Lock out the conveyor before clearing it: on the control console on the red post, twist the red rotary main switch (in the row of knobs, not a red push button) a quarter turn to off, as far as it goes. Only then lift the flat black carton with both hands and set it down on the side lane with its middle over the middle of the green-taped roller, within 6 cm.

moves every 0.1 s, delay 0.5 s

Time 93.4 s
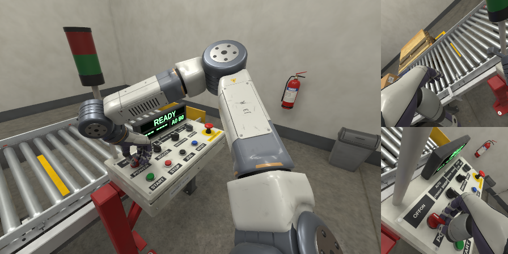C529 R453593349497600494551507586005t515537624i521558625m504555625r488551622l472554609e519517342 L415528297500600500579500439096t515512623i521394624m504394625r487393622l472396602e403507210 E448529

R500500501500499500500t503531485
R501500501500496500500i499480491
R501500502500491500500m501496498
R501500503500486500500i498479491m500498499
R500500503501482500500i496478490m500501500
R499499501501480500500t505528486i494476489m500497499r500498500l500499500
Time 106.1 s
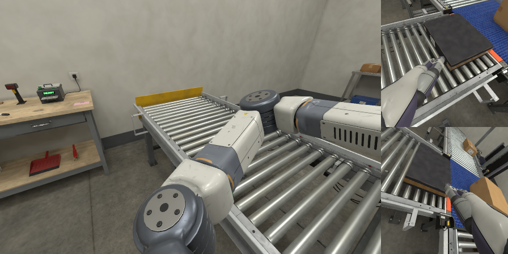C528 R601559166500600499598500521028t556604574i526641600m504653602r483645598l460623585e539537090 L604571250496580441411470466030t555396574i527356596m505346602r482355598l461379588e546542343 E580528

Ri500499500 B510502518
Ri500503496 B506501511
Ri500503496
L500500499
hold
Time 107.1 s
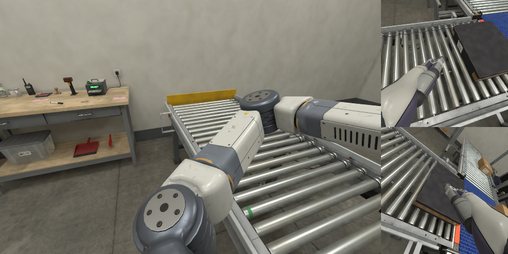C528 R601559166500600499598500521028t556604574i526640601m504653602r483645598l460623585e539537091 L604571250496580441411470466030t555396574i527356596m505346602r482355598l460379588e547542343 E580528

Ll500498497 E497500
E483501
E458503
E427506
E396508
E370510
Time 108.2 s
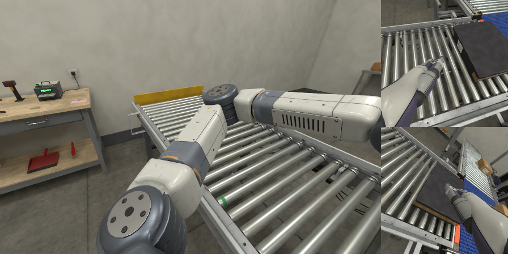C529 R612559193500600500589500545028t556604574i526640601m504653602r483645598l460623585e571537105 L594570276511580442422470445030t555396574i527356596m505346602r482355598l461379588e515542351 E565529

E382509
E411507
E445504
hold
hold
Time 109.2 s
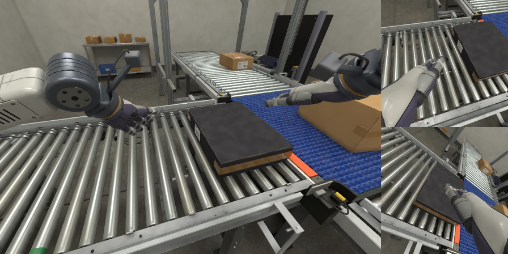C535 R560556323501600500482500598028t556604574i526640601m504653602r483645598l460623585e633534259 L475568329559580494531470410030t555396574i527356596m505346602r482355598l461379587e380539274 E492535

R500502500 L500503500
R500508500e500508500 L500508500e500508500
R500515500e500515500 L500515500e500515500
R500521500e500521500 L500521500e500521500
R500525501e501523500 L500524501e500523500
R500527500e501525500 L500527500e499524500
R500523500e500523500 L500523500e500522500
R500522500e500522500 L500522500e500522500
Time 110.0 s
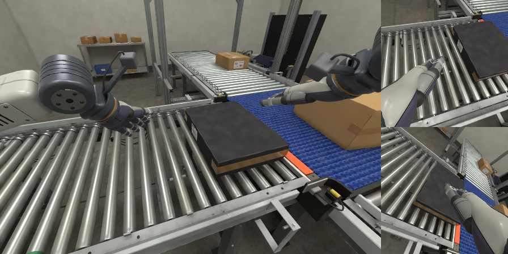C535 R559556324501600500480500598028t556604574i526640601m504653602r483645598l460623585e633534260 L474568329559580495532470410030t555396574i527356596m505346602r482355598l461378587e380540273 E491535

R500522500e500522500 L500522500l499497497e500522500
R500523500e500522500 L500523500e500523500
R500522500e500522500 L500522500e500522500
R500522500e500522500 L500522500e500522500
R500521500e500522500 L500521500l500501501e500522500
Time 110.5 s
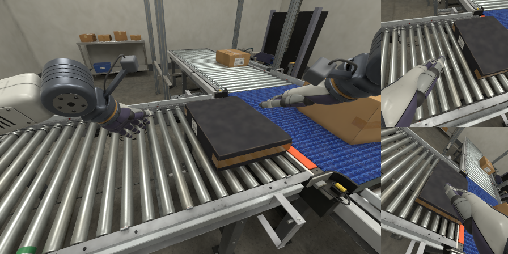C535 R559558324500600500480500598028t556604574i526640601m504653602r483645598l460623585e633535260 L474570329559580495532470410030t555396574i527356596m505346602r482355598l461378587e380540273 E491535

R500522500e500522500 L500522500e500523500
R500522500e500522500 L500522500e500522500
R500522500e500522500 L500522500e500521500
R500521500e500522500 L500521500e500521500
R500519500e500521500 L500519500e500521500
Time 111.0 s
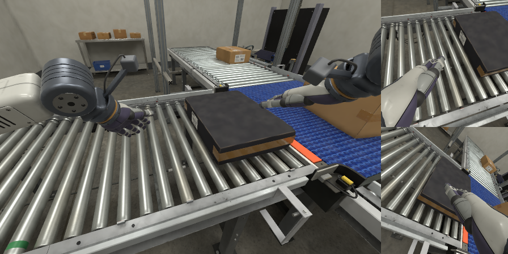C535 R559558324501600500480500598028t556604574i526640601m504653602r483645598l460623585e633535260 L474570329559580495532470410030t555396574i527356596m505346602r482355598l460376584e380540273 E491535

R500514500e499517500 L500514500e501518500
R500508500 L500508500
hold
hold
hold
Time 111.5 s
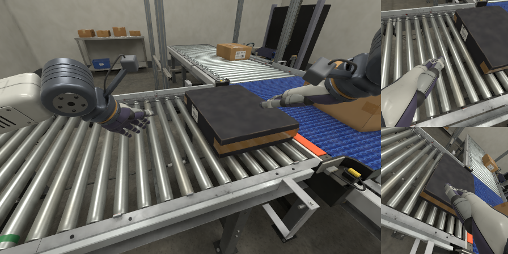C535 R559558324501600500480500598028t556604574i526640601m504653602r483645598l460623585e633535260 L474570329559580494532470410030t555396574i527356596m505346602r482355598l460377585e380540273 E491535

hold
hold
R500500500
R502499501500501501500
R506496504500503502500
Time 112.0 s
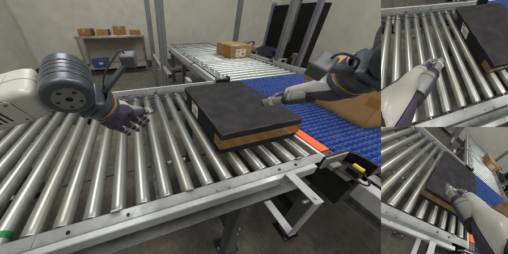C535 R559556324501600500480500598028t556604574i526640601m504653602r483645598l460623585e633534260 L474568329559580495532470410030t555396574i527356596m505346602r482355598l460377585e380539273 E491535

R511493508500505504500 L500500500
R517490512500507507500e503506493
R523488516501509510500e505510490
R530486519501512512500e506514490
R537485522500514514500e506516492
R543485523500515516500e506519492
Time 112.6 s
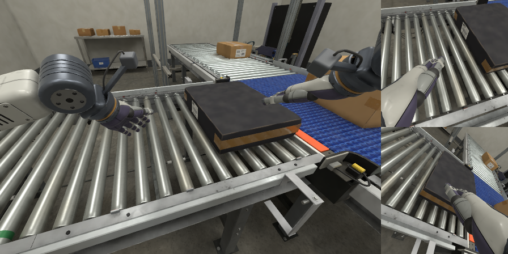C535 R560555325499600500483499599028t556604574i526640601m504653602r483645598l460623585e633535260 L474568329559580495532470410030t555396574i527356596m505346602r482355598l460377585e380540273 E491535

R548487524500516518500e506521492
R552491524500517520500e505523494
R556495525499517521500e504525497
R558501525498517522500e503527501
R558508526497516523500
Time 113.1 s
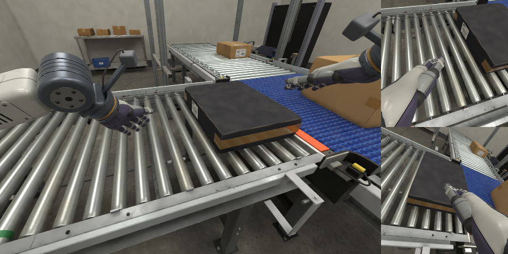C535 R574548334478598503503498600028t556604574i526640601m504653602r483645598l460623585e635540256 L474568329559580495532470410030t555396574i527356596m505346602r482355598l460377585e380539273 E491535

R555514526497515523500e499528508 Le500500500
R551520527497514523500e498528513
R544524528496513522500e496525517
R537528529495511521500e494521519
R530529530495510519500e492519523
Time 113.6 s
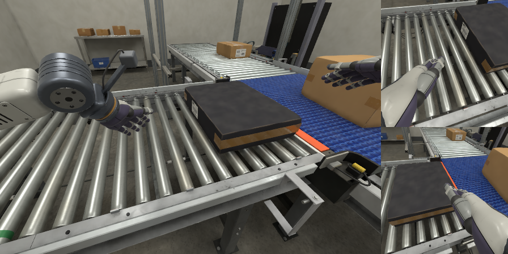C535 R600544347446583512531507595028t556604574i526640601m504653602r483645598l460623585e638552254 L474568329559580495532470410030t555396574i527356596m505346602r482355598l460377585e380539273 E491535

R523529530495509518500e491515525
R516528530494508516500e489512525
R511526529494507514500e489508525
R507523527495505511500e489504524
R503520524495504509500e490500521
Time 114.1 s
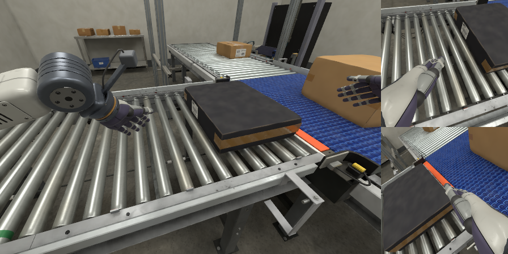C535 R623555361421558522545529585028t556604574i526640601m504653602r483645598l460623585e636565260 L474568329559580495532470410030t555396574i527356596m505346602r482355598l460377585e380539273 E491535

R500516521496504508500e491500519
R499512518496504506500e491500517
R499509515497503505500e493497514
R499506512497502503500
R499504508498502502500
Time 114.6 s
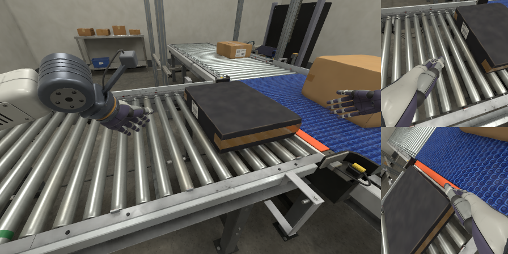C535 R629567376412538527544548576028t556604574i526640601m504653602r483645598l460623585e630571273 L474568329559580494532470410030t555396574i527356596m505346602r482355598l460377585e380539273 E491535

R499502505499501501500
hold
hold
hold
L505500505500499498500
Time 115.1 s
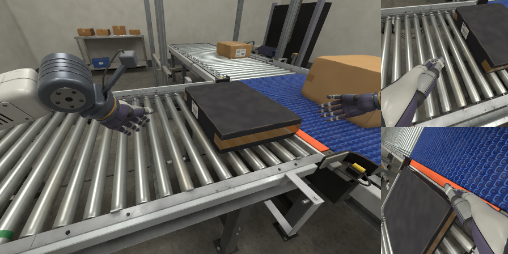C535 R629572384410532529542557570028t556604574i526640601m504653602r483645598l460623585e626570282 L474568329559580495532470410030t555396574i527356596m505346602r482355598l460377585e380539273 E491535

L511500512500497495500
L521500523501495490500
L528500531501494486500
L533501536501493484500
L535501538501491483500e523510523
L536501539501491483500
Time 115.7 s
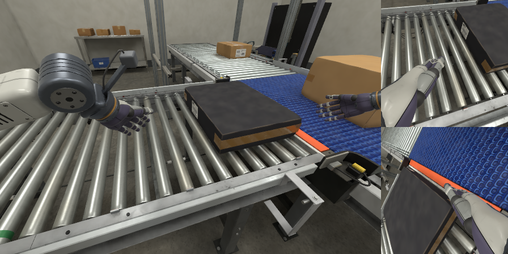C535 R629573385410531529543558570028t556604574i526640601m504653602r483645598l460623585e625570283 L475568329560580495532470410030t555396574i527356596m505346602r482355598l460377585e380540274 E491535

R500500500 L537501539501491483500
L537501539501491483500
L536501539502491482500
L535501537502491483500
L533501534501492484500e531514517
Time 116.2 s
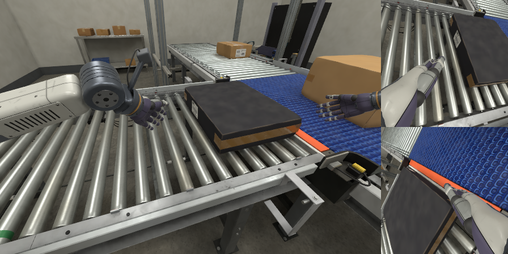C535 R629573385410531529543558570028t556604574i526640601m504653602r483645598l460623585e625569283 L489567345577564503534463414030t555396574i527356596m505346602r482355598l460377585e389544283 E491535

L526501526501494488500
L517501518501495492500
L508500509
hold
L500500500500500499500
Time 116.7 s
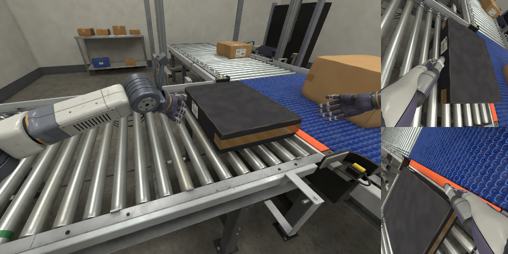C535 R629573385410531529543558570028t556604574i526640601m504653602r483645598l460623585e625569283 L508567365591538516534454418030t555396574i527356596m505346602r482355598l460377585e404553295 E491535

L500500500
hold
R499503502 L501503501
R497507505 L503509502
R495514510 L506520505
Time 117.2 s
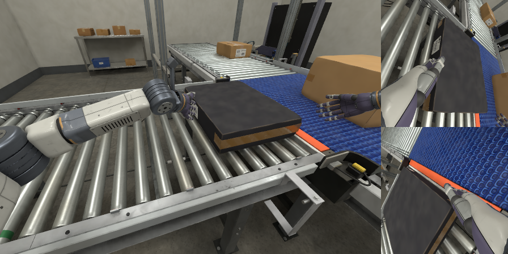C535 R629572385410531529543558570028t556604574i526640601m504653602r483645598l460623585e625569283 L516566374594527523534451420030t555396574i527356596m505346602r482355598l460377585e412556298 E491535

R492522515 L509532508
R489528520 L511540510e513520504
R488532522 L513544511e514521503
R487530521 L514543511e518521504
R485527518 L516540510
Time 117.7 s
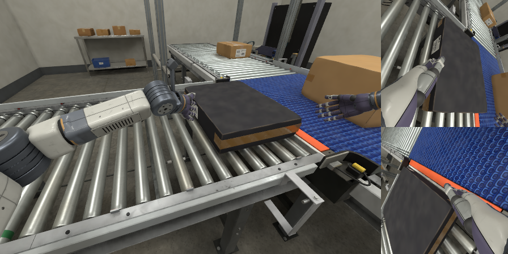C535 R628574386410531529542558570028t556604574i526640601m504653602r483645598l460623585e625570284 L517568374594526523533451420030t555396574i527356596m505346602r482355598l460377585e412558299 E491535

R483521513 L517530510
R481514505 L519519509
R480506498 L519509507
R481501494500501500500e512509482 L517502506
R479500490500502500500e515508477 L509500503500501500500i500501501
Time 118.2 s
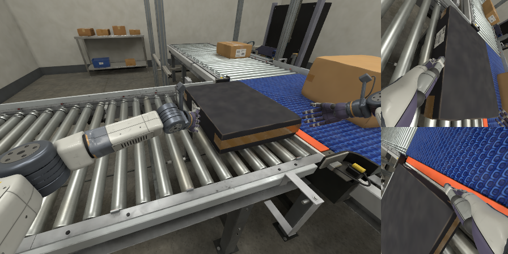C535 R623588395409531529542558570028t556604574i526640601m504653602r483645598l460623585e619574291 L523587379594526522533450420030t555396574i527356596m505346602r482355598l460377585e419568300 E491535

R476501487500503501500l500499501e518506472 L499500501500504500500m500502502
R468500482499504502500i500502497l498498504 L488500498500506499500i502503504
R460500476499505502500i500502497l498497505 L477500495500509498500i502503504m501504505e474496495
R455500473498505502500l498495506 L470500492500511498500i502504505m501504505e469494494
R452500472499506502500r499497503l499493509 L465498490500510498500i501505506e465494491
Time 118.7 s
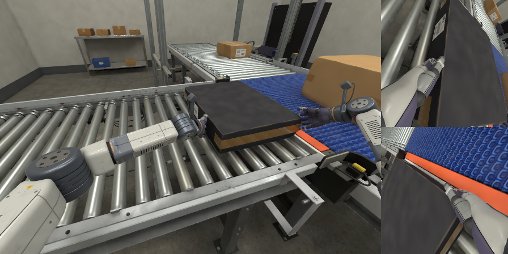C535 R613594398410531530543557570028t556604574i526640601m504653602r483645598l460625582e619579289 L531596383594526523534451420032t555396574i526355594m504345600r482355598l460377585e429573302 E491535

R456500472499507503500i499500498l499492509 L467498489500510498500i501508510m501506507
R458500472499506503500i500500498r499497502l499494508 L470498489500510499500i501509511
R458500472499506503500i500500497l499493508 L470498489501511499500i501510512m501507508
R457500472499506503500l498493509 L470498488501511498500i501508510
R461500474499506504500i500500497l498492510 L469497489500510498500i500509510m500506508
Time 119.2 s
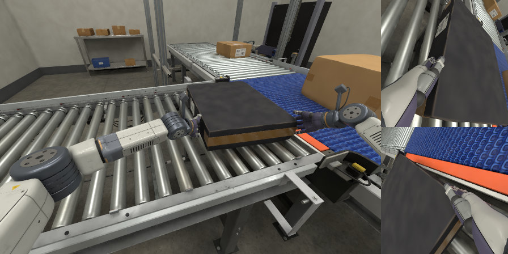C535 R600594388413533537550556566030t556604574i527644597m504653602r483647596l460627580e629579271 L522597383594528518530451418034t555396574i527352590m504343597r482355598l460377585e420571300 E491535

R470499478499505504500i500500501l498491510 L472497490500509498500i500510511m500506507
R487498486499504504500i500501501r499497504l498490510 L476497493500507499500i499510511m500507508
R506497495i500500502r499496505l498490510 L479497496500505499500i499509510m500505506e489505492
R519497505500500503500r500500501l498492507 L483496501m500504504e493501495
R525497515502498503500i500499501r501502499l499495504 L485497507501499498500i499505505m500500499
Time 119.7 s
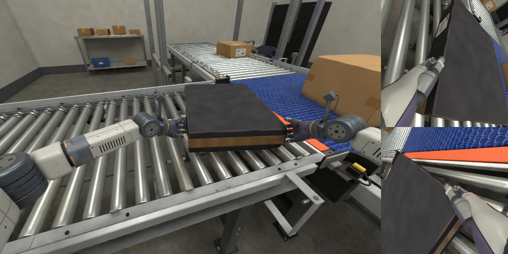C535 R582594375418533547558555560029t556604574i527643596m504653602r483646595l460627580e636567260 L503597379596528507520451415032t555396574i528353593m505345599r482355598l460377585e405571294 E491535

R523500527505494503500l501501498 L490498515502495498500i500497496m500497496
R518502539508489502500r501501499l501507493 L496499523503491497500i500494494m500495495
R512504547509486502500r500501499l501508492 L502500528504488496500i500493493
R508504551510484503500 L503501530505486496500i500496495
R505504550511484503500r500500499l500505495 L504501530505486496500
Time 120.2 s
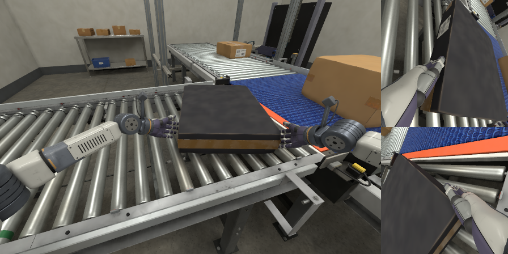C535 R579593370420532551559557557030t556604574i527644596m504653602r481642600l459615593e637561256 L490596378596527499512451414024t555396574i527363604m505351607r482355598l460377585e398574290 E491535

R503504549511485502500r500499501 L504501531504487496500i500499499
R500505546509489501500l500503496 L506502532503490497500e525499511
R495507542505493500500l500502497 L507504533502493498500e531501513
R493507535503497500500l500502497 L506505530
R494506524501499499500l499502497 L505505523
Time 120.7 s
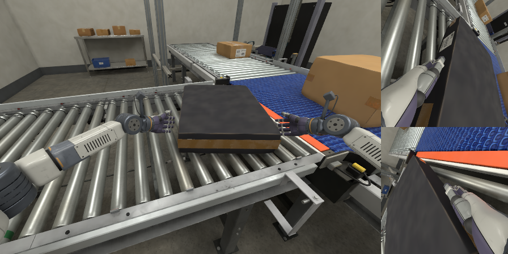C535 R587593389410522538543551574029t556604574i527643597m504653602r482646597l461618591e629582271 L488595390596521516524455414029t555396574i527357598m505347602r482355598l460377585e401574292 E491535

R497504514 L503503514
R499501506 L502502506
L500500502
hold
hold
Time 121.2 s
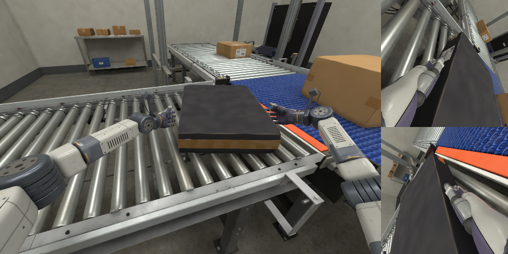C535 R585596411404514523527542587029t556604574i527643597m504653602r482645598l461620589e606588298 L491596406594515531535458416030t555396574i527356597m505347602r482355598l460377585e415575298 E491535

hold
hold
R499500500500501500500 L503500503
R496501501500502500500 L506500507500501500500
R493501502500503500500 L512501512500503500500
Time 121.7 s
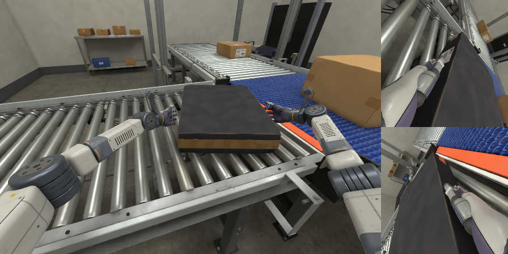C535 R584597415404515523527542587029t556604574i527643597m504653602r482645598l460620589e602585302 L492597410594515531535458416030t555396574i527356597m505347602r482355598l460377585e421577299 E491535

R490502502500504500500 L515502515500504500500
R487501501 L518503513500504500500
R485501501500502501500 L519502509e539491505
R482500501m500499501 L519500504e527489505
R478501501 L522499501i501500500m500502502r500501500e522492503
R475501501500498501500 L525499498m501504504r501502502e519496502
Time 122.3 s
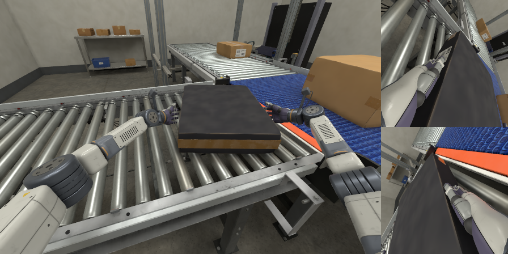C535 R583597415405516526530542586029t556604574i527643597m504653602r482645598l460620589e603587301 L495597413595515529533458415030t555396574i527356597m505347602r482355598l460377585e427578301 E491535

R472500501i500497504m501496505l500501498 L528498496m501505506r501504504e519497501
R473498500m501493509r501495506 L527496494t501500500i501504505m501505506r501505507
R475495500i501495507m501491511r501493508 L526493492t499500501i502505507m501508510r502506508
R477489500m501490513l500498501 L524487489t499500501m502510512r502508510l501504505
R478481499i501492510m502489514r501493509 L523480487501509495500t499500500i503507509m502511514
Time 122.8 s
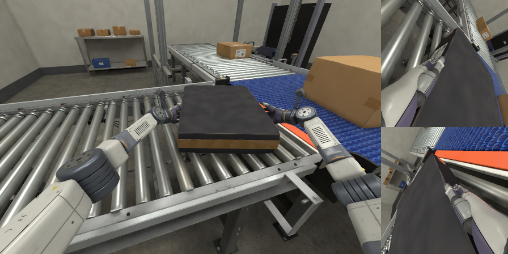C535 R578597416407517532536541584034t556604574i527647592m504658596r482648593l460623585e604590299 L501598418594517530535458416034t555396574i526353592m504342596r481352593l460376584e443575303 E491535

R478472498i502491512m502488515r502490512l501498502e495491509 L522471486i503510512m503512515r503509512l502506507
R477466496i503490513m504486516r503489513l502497502 L521464485i504511512m504513516r504511514l502507509
R469465496i504489513m504485517l502498501 L514463484i504511513r505512514l502508510
R458469498503490504500i504486516m505484518r504488514l502498501 L505469484503508496500i504514515m505511513r505512514l502508510
R444476500503489504500i504486516m506484518r505487514l502499500 L492476484503507496500m506513514r505512514l502507508
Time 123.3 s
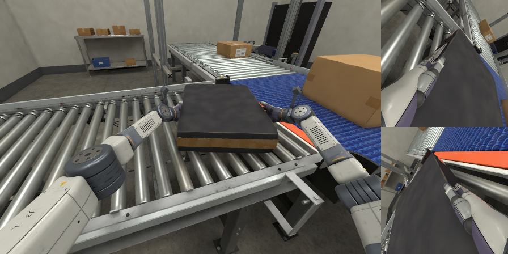C535 R575597416408519535540541582036t556604574i525650588m502660593r481650590l459625582e606590296 L503597419592519533538458418036t555396575i525350589m502340593r480349590l459373579e447572302 E491535

R434481500503488505500i505487514m506483518r505487514l502500499 L483481484503506496500i504514514m506514515r505511513l503508509
R428484499503487505500i505486515m506485517r505488512l501501497 L479482483503506496500i504514514m506515515r506512513
R427484499i505485515m506484517r505487514l501501497 L479482483503506495500i504514514m506515515r506513514
R427484498503487505500i504485516m505483518r504489512l500502496 L480482484504506495500i503515515m506515515r506513514l502507508
R426484498503487505500m505481519r504488513l500502496e468500520 L479482485504506495500i503514514l502507507
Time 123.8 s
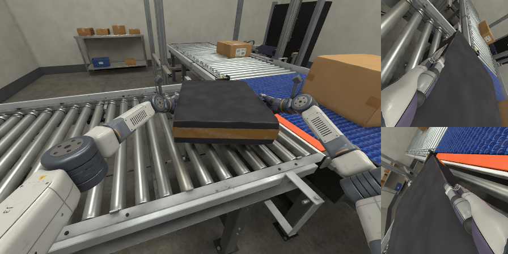C535 R571586416408520535540542581034t556604574i525648590m502658595r480649592l459624583e607585297 L497587419592519534539457418034t555396574i526353592m502342596r480351593l459375583e438566303 E491535

R426484498503487504500i503482518m505480520r504487514l500502495e467498520 L480483486503506495500m506515514r505512512
R426483497503487504500i504483517m505479520l500502495e464499520 L480482486503506494500m506515515r505511511
R425484496503486505500i503482518m505479520r504486515e461499521 L481482487503507494500l502505505
R425484495503486505500i503481518m505479520r504485515l499500500 L481482488503507495500i502514513m506516515r506512511
R425483495503486504500i503480518m505478520r503484516l499499501 L482483489504507495500e488509492
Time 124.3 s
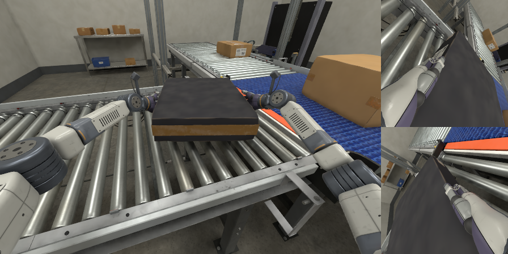C535 R548583419407519531536543583034t556604574i527647592m504658597r482648593l460625583e600585303 L473584417590521539544458420031t555396574i527355595m504345599r482354596l460378586e417564299 E491535

R424483494503486504500i503480518m505477520 L482483489504507495500i502514514l501504504
R424482493503486505500m505477520r503484515 L482482489504507495500i502514514m505516515
R424483493503486505500i503481517 L483482490504507495500
R424482492503486505500m505478519l500501498 L484484491504508496500
R424483491503486505500i502481516 L484484492504508496500i501514513m505517516l500503504
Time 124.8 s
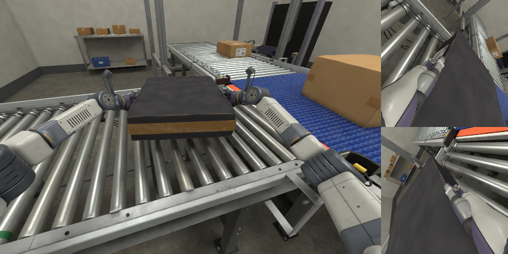C535 R524580421406519527533543584032t556604574i527646594m504656599r482646595l460625583e589583310 L449581415588521544548458423031t555396574i527356596m504346601r482355597l461379587e403564293 E491535

R426482490503486505500l500501499 L485483492504508496500
R429482490503486505500l500502497 L488483493504508496500l500503503
R440483488l500501498 L499484494r505513512l501505505
R451485487503487505500i502483515r504487512l500502498 L510486496504510496500m506518516
R463486486l500501499 L522487497l500502502
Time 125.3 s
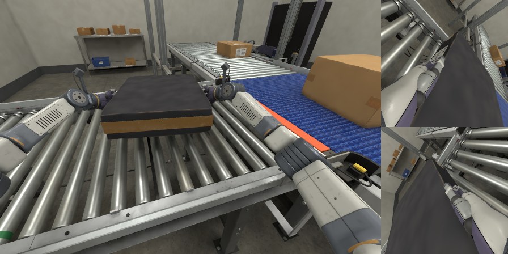C535 R499578424405520522529543586029t556604574i527643597m504653602r482644598l460622586e573579317 L424578412585520549552458426031t555396574i528356596m504346601r482355597l461379587e394565287 E491535

Rr504488511l499502497 Li501514513l500502502
Lm506518516r506512512
Ri502483515m505480517l499502498 Ll500502501
R474487483r503488511l500501499 Lm506518517l500501501
Rr503489510l500501498 Li500515514m506519517
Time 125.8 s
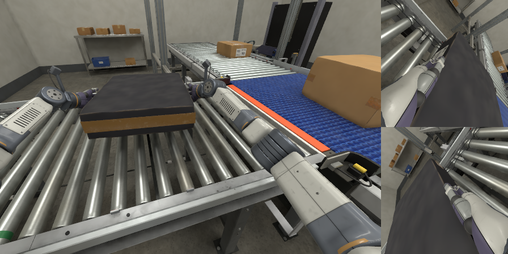C535 R482576426404520518525543587029t556604574i527643598m504653602r482644599l461622586e556574320 L407576411583520552555457428030t555396574i527356597m504346601r482355597l461379587e391565285 E491535

Ri502483515l500501499
Lm506519517
Rl500501499 Lr506513512l500501501
Ri502483514l500501499 B500500502
R475487484r504490510 Lm506520517 B500500505
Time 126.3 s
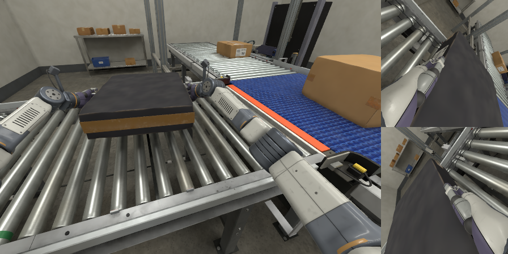C535 R481576425404520518526542587029t556604574i527643597m504653602r482644599l460624585e555573320 L407576411583520552555457428031t555396574i527356596m504345601r482355597l460378586e391565285 E491535

B500500508
Lr506513512 B500500511
Ri502483515r504490510 Lm506520517 B500500513
Li500516514 B500500514
Rr504490509 Lm506520518l501500500 B500500515
